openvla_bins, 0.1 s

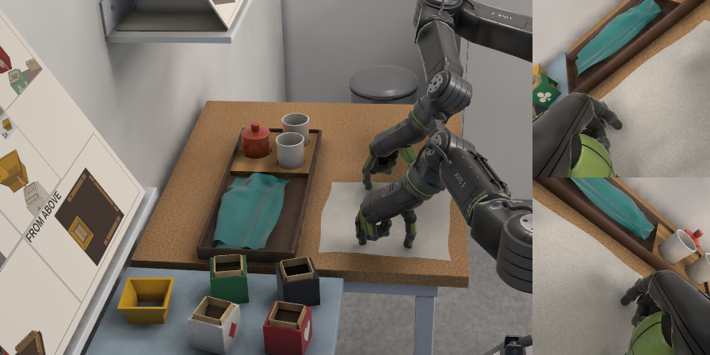R 240 15 1731, 5 87 49, -98 -5 18, 49, tips 14 1 124, 15 87 125, 6 43 74, -10 41 66, -21 39 60. L 209 111 1575, 6 83 55, 98 5 -19, 44, tips 14 -5 124, 15 -84 125, 6 -44 72, -10 -40 64, -21 -39 57. Base. Camera 937, -6 -85 -52

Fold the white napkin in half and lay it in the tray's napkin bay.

128 128 128 128 128 128 119 128 128 128 128 128 128 128 128 128 128 128 128 128 128 128 129 128 127 128 128 128 59 127 126 128 128 130 128 128 128 127 128 128 127 128 129 127 128 128 128
